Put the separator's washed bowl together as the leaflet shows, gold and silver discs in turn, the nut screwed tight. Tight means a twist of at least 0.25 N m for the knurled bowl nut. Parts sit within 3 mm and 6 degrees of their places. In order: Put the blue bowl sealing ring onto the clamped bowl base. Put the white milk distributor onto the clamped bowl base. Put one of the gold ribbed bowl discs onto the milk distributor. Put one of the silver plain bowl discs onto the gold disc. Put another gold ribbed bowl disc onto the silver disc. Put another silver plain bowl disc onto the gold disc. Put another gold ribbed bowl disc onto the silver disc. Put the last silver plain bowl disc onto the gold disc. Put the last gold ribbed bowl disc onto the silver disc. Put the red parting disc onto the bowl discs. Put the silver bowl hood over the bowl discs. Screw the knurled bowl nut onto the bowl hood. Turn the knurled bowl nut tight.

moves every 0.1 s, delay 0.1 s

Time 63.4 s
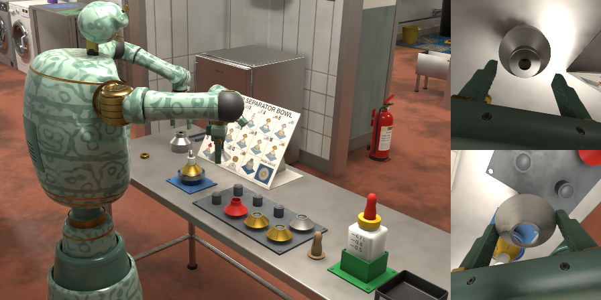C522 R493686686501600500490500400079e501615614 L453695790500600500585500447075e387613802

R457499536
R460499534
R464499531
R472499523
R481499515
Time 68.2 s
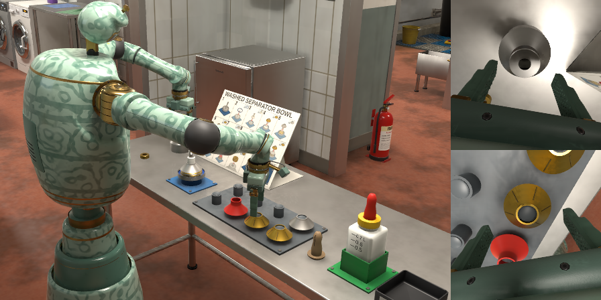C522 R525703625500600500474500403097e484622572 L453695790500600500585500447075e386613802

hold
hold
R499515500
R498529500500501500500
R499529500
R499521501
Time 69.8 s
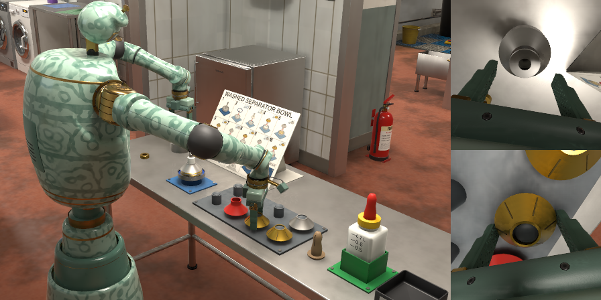C522 R525716625501600500473500404079e485627575 L453695790500600500585500447075e387613802

R499488500500500500490
R499476501
R495463506500501500500e497485494
R491454512500502501500
R484454522500502501500
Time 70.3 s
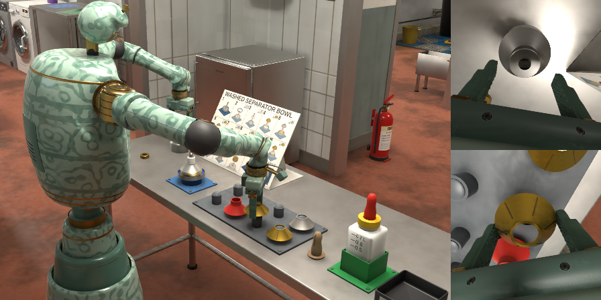C522 R524704627501600500472501404079e484623573 L453695790500600500585500447075e387613802

R478461530499502501500
R473470537499503501500
R470479542500503501500
R469487545500503500500
R468493545500503500500e519492532
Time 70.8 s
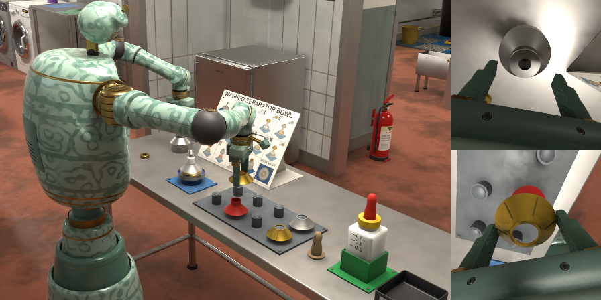C522 R511687646500600500467500406079e488617577 L453695790500600500585500447075e387613802

R468496546500503501500e519492536
R468498546501502501500e518494542
R467499546501502500500
R468499545500502500500
R468499546500502500500
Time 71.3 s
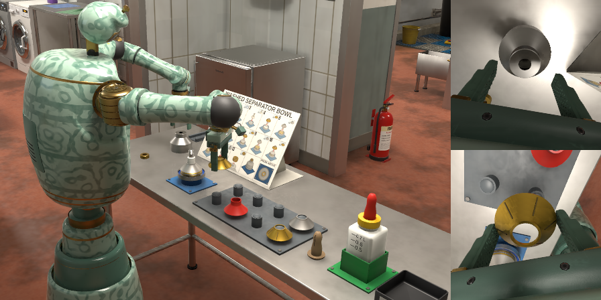C522 R494686671501600500463500407079e498614598 L453695790500600500585500447075e387613802

R468499546501502500500
R468499546501502501500
R468499545501502501500
R470499543501502500500
R473499538500502500500
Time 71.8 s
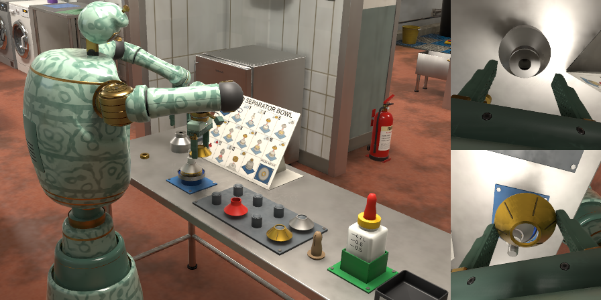C522 R477685696500600500459500409079e501612628 L453695790500600500585500447075e387613802

R480499529500502500500
R486499519
R493499509
hold
R500500500
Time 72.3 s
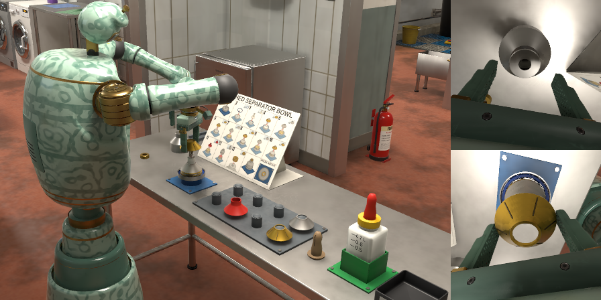C522 R469685708501600500457500410079e497611644 L453695790500600500585500447075e387613802

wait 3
R500499499
hold
R500500499
R500500499
hold
hold
R500513500
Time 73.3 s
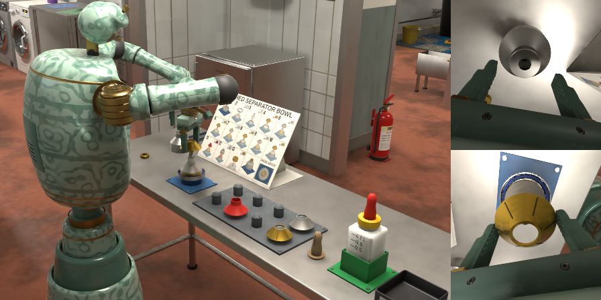C522 R469685707500600500457500410079e497611644 L453695790500600500585500447075e386613802

R501527501
R501538501
R500541500
R499533499501500500500
R499521499501500500518
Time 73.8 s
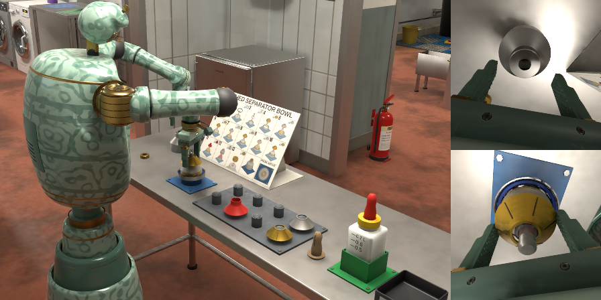C522 R469702707500600499457499410079e497622646 L453695790500600500585500447075e386613802

R500509500
hold
hold
hold
hold
R502490498
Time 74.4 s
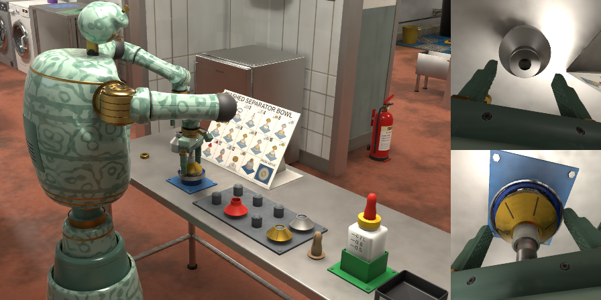C522 R469706708500600500457500410097e497626645 L453695790500600500585500447075e386613802

R506481493
R519481482500499500500
R532487469500498500500
R540493463500496500500
R541497462500494500500
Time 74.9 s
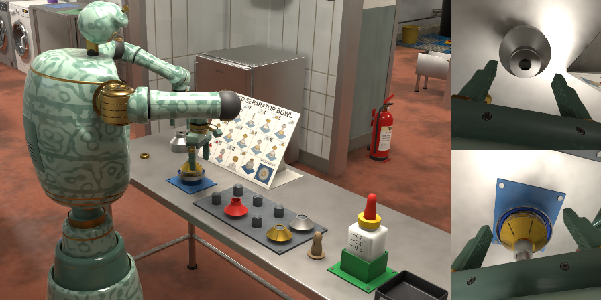C522 R479699698500600500459500409097e500621635 L453695790500600500585500447075e386613802

R540500462500493500500
R540502462499494499500
R541502462499495499500
R541502462500496500500
R541503462500496500500
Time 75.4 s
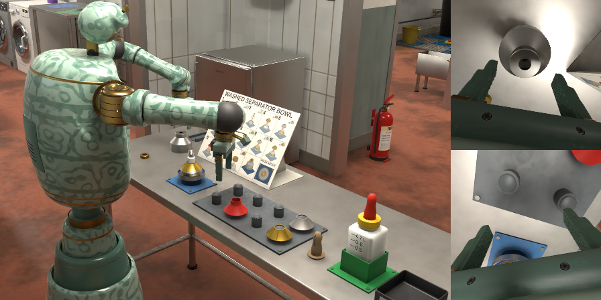C522 R502699677500600500470500405097e500622611 L453695790500600500585500447075e386613802

R540503463500496499500
R540503463500496499500
R541503462500496500500e493500479
R541502462500495500500e494499483
R540502463500495499500
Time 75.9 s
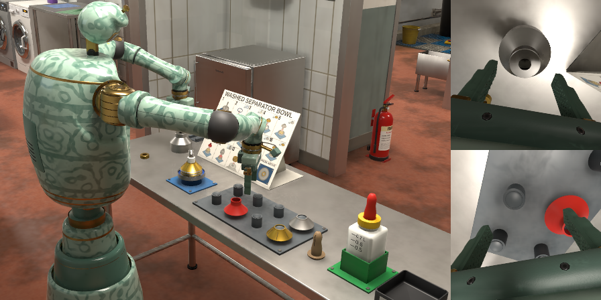C522 R524701657499600500477500403097e496623595 L453695790500600500585500447075e386613802

R541503462500496499500
R540502463500496499500
R541502462500496499500
R540503463500496499500
R538503465499496499500
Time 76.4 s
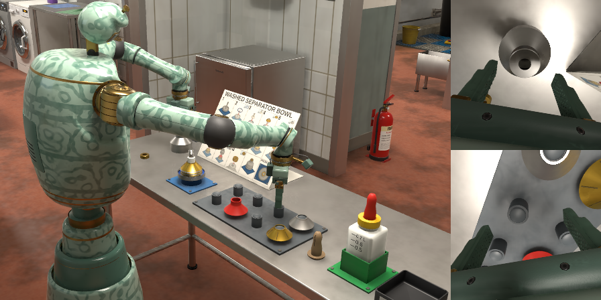C522 R546702636500600501485501401097e494625590 L453695790500600500585500447075e386613802

R534503469499496499500
R526501477500497499500
R517501485500498499500
R508500493
hold
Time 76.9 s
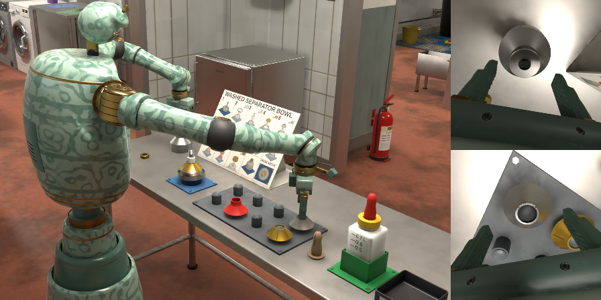C522 R560704622500600500490500400097e496629595 L453695790500600500585500447075e386613802

R500499500
hold
R500502500e502498503
R500514500
R499525499
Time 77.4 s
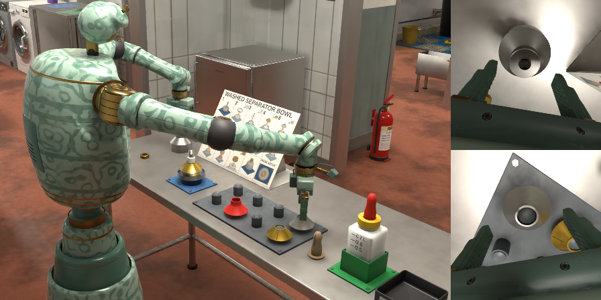C522 R560705622500600500490500400097e496629596 L453695790500600500585500447075e387613802

R499527499
R500521499
R499512500
R499505500
hold
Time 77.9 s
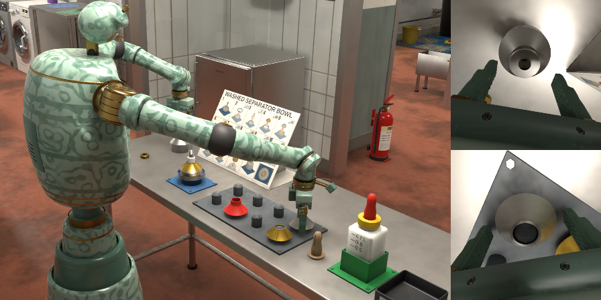C522 R560716622500600500491500400097e496635600 L453695790500600500585500447075e387613802

hold
R499500500500500500460
R499499500500500500460
R500499500500500500460
R500499500500500500490
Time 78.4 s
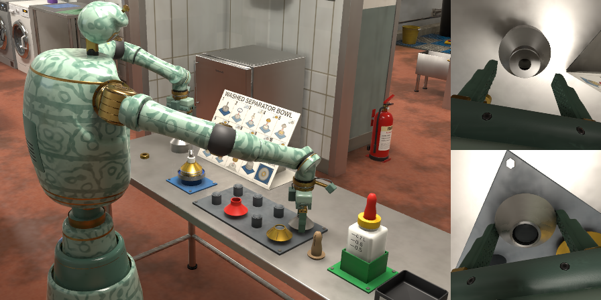C522 R560716622500600500491500400079e496635600 L453695790500600500585500447075e387613802

R499498500500500500490
R499488499500500500490
R499476500
R494461505
R488453511e498473481
